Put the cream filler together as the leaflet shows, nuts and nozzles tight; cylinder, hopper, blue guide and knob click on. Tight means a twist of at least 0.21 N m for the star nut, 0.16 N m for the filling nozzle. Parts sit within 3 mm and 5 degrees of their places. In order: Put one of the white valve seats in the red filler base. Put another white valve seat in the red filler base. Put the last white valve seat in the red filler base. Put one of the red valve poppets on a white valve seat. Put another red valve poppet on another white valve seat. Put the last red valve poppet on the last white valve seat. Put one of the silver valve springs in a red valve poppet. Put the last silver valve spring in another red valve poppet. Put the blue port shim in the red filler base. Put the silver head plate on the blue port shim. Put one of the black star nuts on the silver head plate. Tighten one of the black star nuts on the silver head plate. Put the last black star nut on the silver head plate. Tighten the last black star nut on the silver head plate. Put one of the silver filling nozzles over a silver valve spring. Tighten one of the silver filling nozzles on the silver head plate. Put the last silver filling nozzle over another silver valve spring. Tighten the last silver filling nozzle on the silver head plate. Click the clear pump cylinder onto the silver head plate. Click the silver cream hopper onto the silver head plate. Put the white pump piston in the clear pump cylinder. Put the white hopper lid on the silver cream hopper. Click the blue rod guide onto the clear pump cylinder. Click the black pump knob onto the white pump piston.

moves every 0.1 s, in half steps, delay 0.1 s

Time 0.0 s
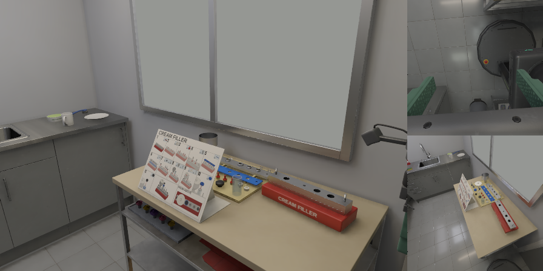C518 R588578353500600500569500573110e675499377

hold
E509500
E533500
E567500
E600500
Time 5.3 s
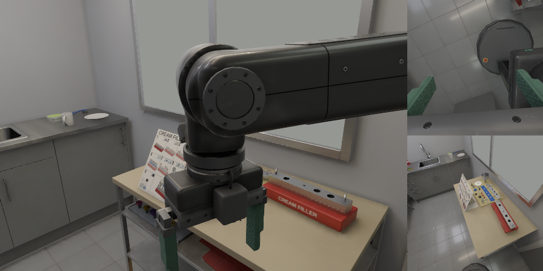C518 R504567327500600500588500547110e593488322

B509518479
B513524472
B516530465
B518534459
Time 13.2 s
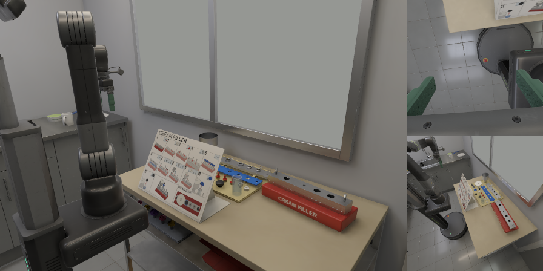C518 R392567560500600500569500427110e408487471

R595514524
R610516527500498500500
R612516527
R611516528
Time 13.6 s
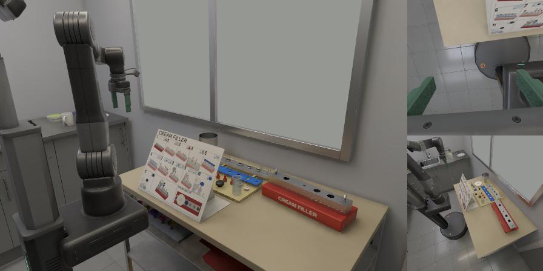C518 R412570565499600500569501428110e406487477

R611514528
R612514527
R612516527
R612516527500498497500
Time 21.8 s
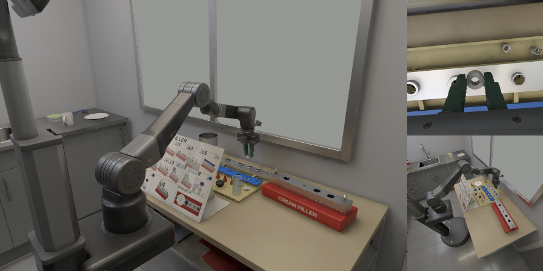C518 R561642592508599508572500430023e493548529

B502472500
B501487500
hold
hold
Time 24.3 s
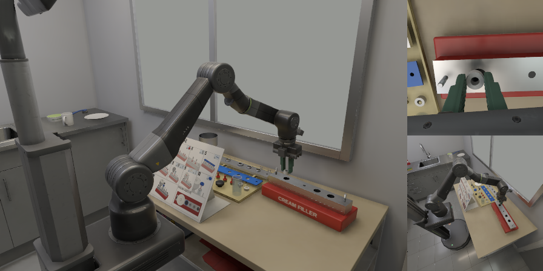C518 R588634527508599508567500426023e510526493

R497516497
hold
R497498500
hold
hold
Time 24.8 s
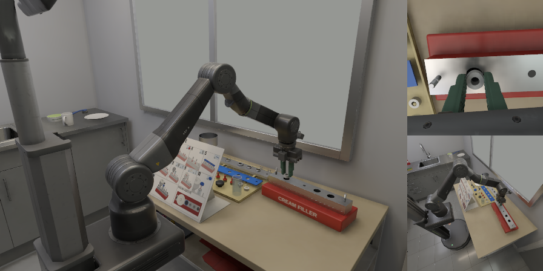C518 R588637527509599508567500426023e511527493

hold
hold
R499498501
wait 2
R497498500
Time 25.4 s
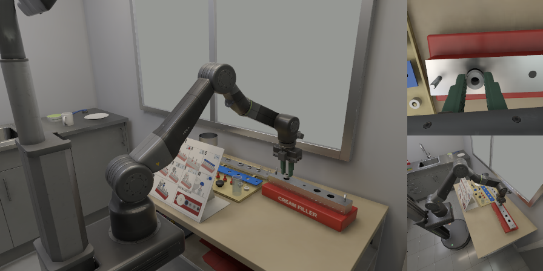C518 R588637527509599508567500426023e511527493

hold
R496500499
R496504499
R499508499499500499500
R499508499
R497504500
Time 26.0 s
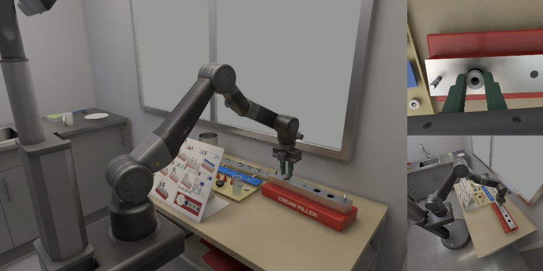C518 R587638527509599507567500426023e511528494

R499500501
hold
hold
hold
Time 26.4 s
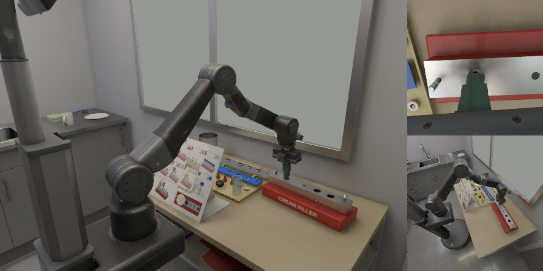C518 R587639527509599507567499426000e511528494

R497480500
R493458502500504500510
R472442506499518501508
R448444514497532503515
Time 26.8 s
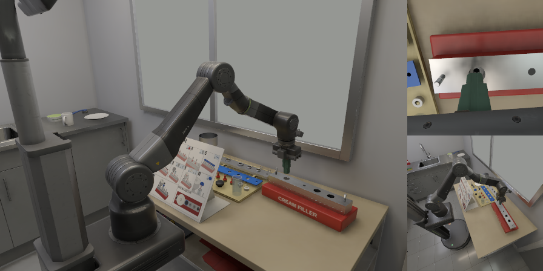C518 R585632528509599507563500422000e507524493

R426476523497546506500
R414516526497554506523
R410542528496556507500
R410548528499558507526
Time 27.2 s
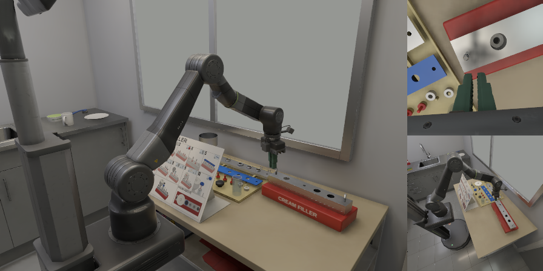C518 R568632534506600501530499405023e499519497

R409552526500558508500
R412554526500556508505
R426566523500548506500
R442574517502536504500
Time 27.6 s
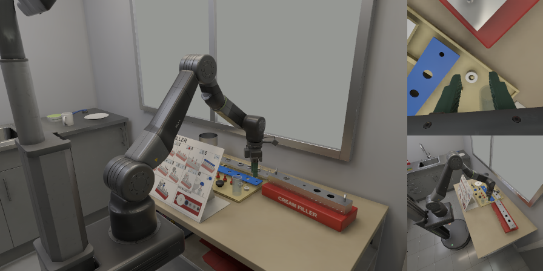C518 R551645540502600499491500400037e494521504

R468564508502520504500
R487542502501508501500
R496520499
hold
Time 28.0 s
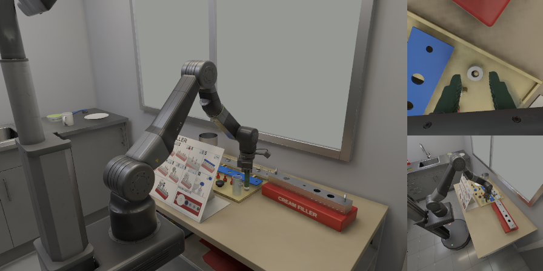C518 R546655541500600500481500402037e496526508

R499498499500500500500
hold
R500500500
R501510499
R500520497
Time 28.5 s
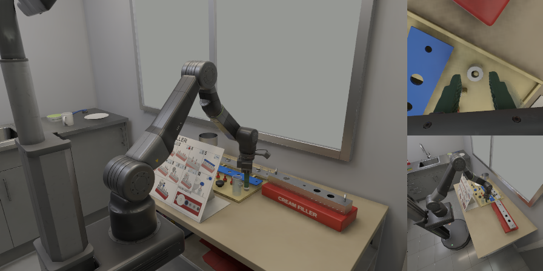C518 R547656541500600500481500402037e496526508

R500522497
R499518499
R499510499
hold
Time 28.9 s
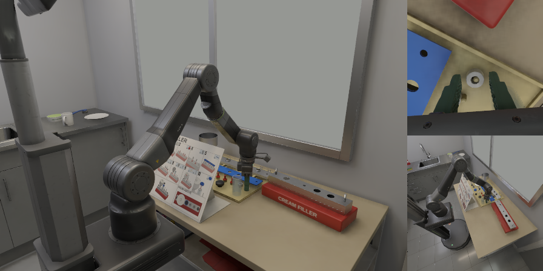C518 R547660541500600500481500402037e498529510

hold
R499498499500500500463
hold
hold
hold
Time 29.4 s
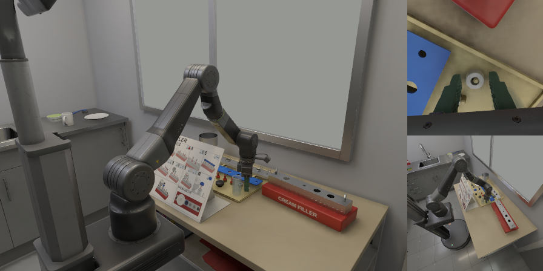C518 R547660541500600500481500402031e498529510

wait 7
R500498497
hold
hold
hold
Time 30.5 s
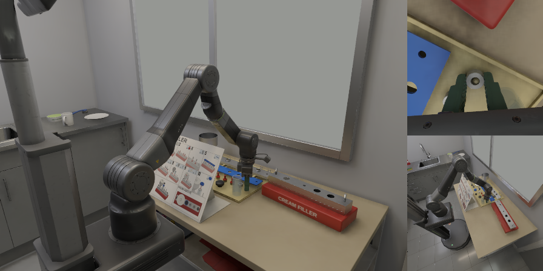C518 R547660541500600500481500402023e498529510

R499484499
R500464500
R504434496
R512412490
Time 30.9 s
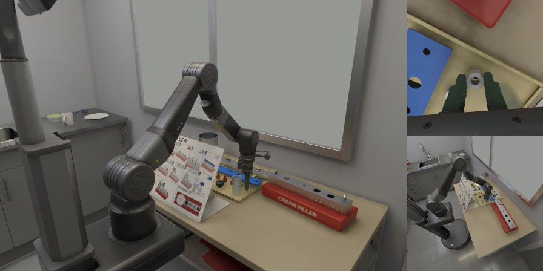C518 R547653540500600500481500402023e495525507

R529406478500504500500
R549416466
R568438454500506500500
R581460447500508500500
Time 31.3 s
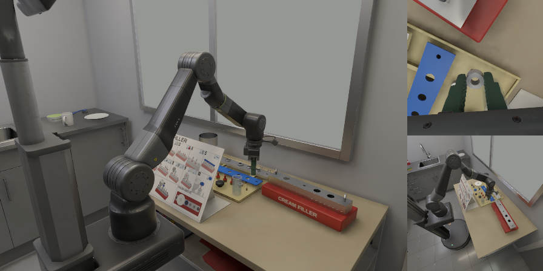C518 R557636534500600500478500402023e495518498

R588478443500508500500
R589490441500508500500
R588496440500508500500
R588494440499508499500
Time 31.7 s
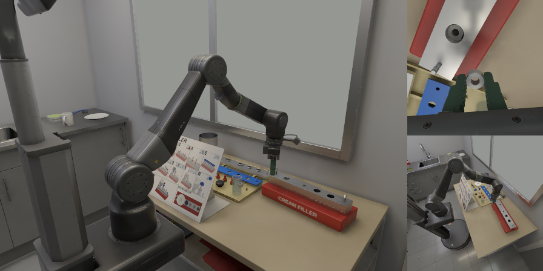C518 R576633522499600500472500404023e506522491

R588494440499508499500
R589494441499508499500
R589494441500508500500
R588496443501506499500
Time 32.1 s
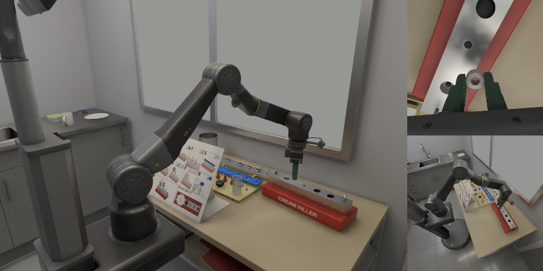C518 R596632509499600500467500406023e517529486

R579506446501506499500
R567516453499506499500
R539524474499504499500
R514524491
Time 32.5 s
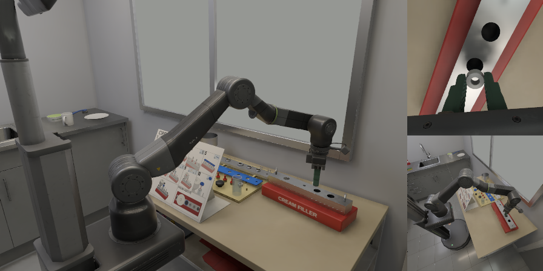C518 R610635499499600500463500407023e526539482

R500514500
hold
hold
hold
hold
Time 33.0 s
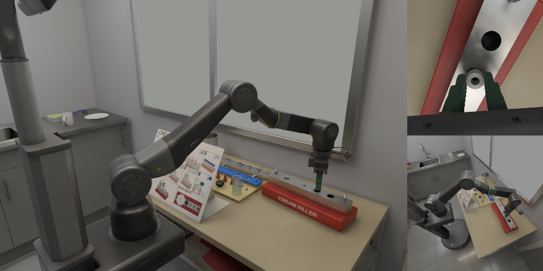C518 R610637499500600500463500407023e527540482

hold
R496498502
hold
R496498502
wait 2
R496502502
R496506502
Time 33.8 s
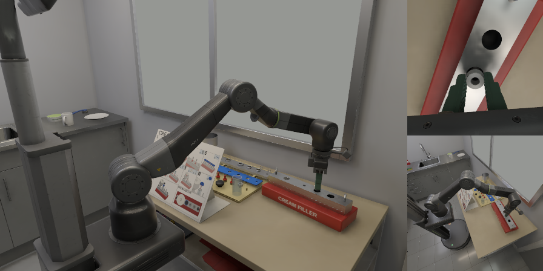C518 R610637500500600500463500407023e527540482

R496508502
R497506500
hold
hold
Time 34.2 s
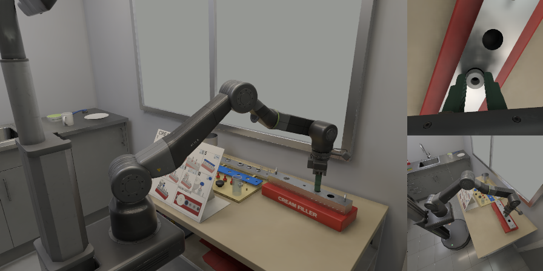C518 R610639500500600500463500407023e527541483

hold
R497498503
R496498502
hold
R496498499
R497498497
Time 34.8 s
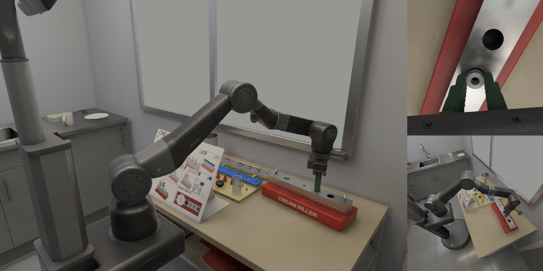C518 R610639500500600500463500407023e527541483

hold
R500498500
R499500501
R497502500
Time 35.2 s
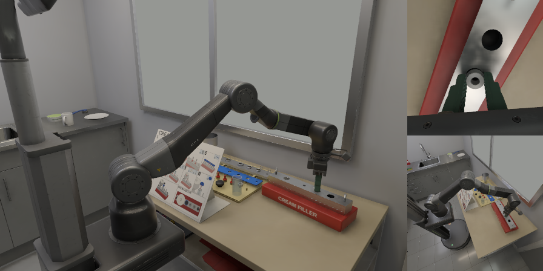C518 R610639500500600500463500407023e527541483

R496502502
R497504500
R497502500
hold
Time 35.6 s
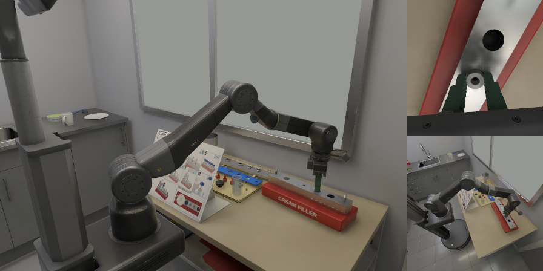C518 R610640500500600500463500407023e528542483

hold
R497498500500500500514
hold
hold
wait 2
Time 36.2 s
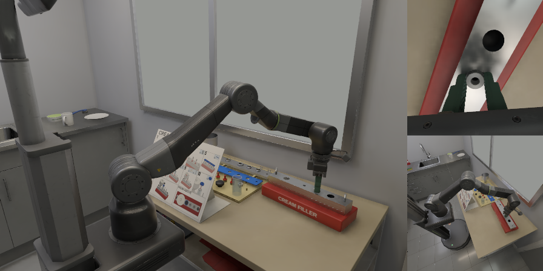C518 R610641500500600500463500407034e528542483

hold
hold
hold
R494480500
R485464505500496500500
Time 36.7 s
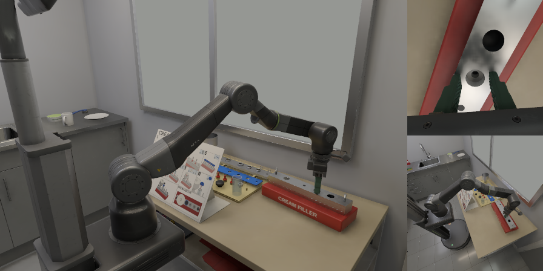C518 R610639500500600500463500407037e527541482

R454464517501486499500
R420478529500476500500
R401490541500470500500
R396502545500468500500
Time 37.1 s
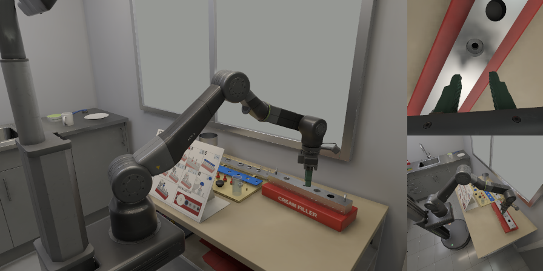C518 R596634505500600500478500403037e518529484

R397508548500466500500
R399506553500466500500
R401506558499466501500
R405508562499466501500
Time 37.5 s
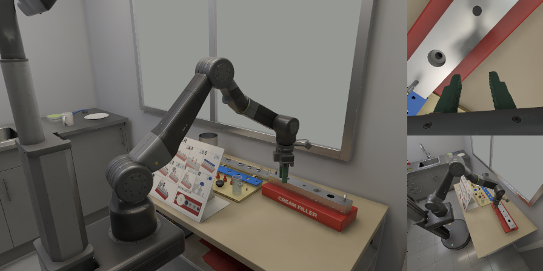C518 R574636517500600500503500400037e506521490

R408508567500466500500
R413506572500466500500
R417506576501466501500
R421510580501466501500
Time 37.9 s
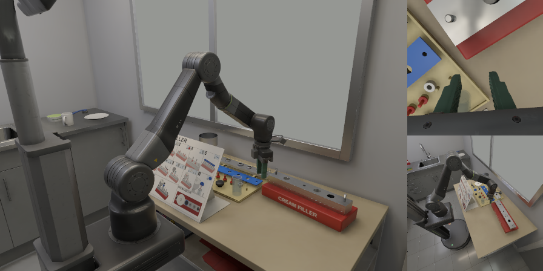C518 R556638532500600500528500404037e496518498

R427518582500466500500
R436528579500470500500
R452552562501476501500
R468570539501484501500
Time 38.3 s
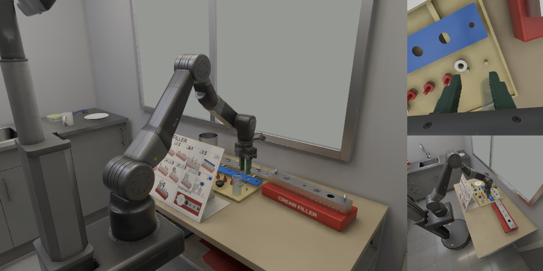C518 R543645549500600500548500412037e490522508

R483564517
R494542506
R499518499
hold
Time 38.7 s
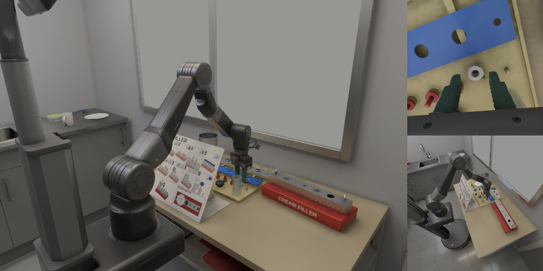C518 R541655551500600500551500414037e492527513

hold
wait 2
R500500497
R501500496
hold
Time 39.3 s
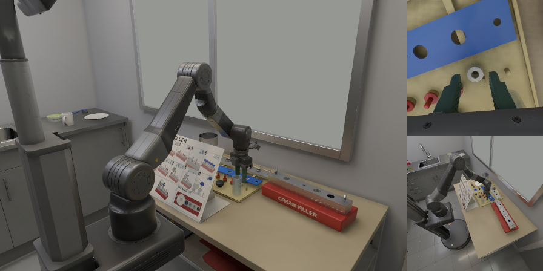C518 R541655551500600500551500414037e492527513

hold
hold
R497508500500498500500
R497518500
R497522500
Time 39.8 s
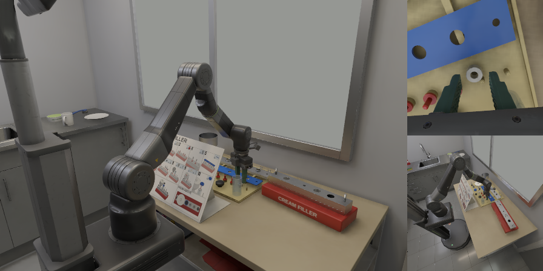C518 R541657551500600500552500414037e492529514

R499520499
R499512499
hold
hold
